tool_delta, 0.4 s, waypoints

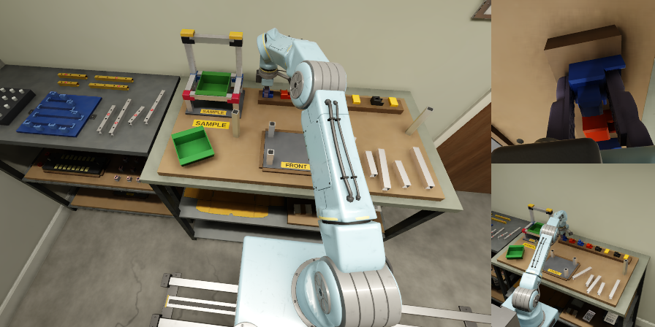R 82 593 717, 0 100 0, 10 0 100, 26. Base. Camera 659, 0 84 55, 100 0 0

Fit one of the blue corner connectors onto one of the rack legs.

R500500495500500500490 B500500500
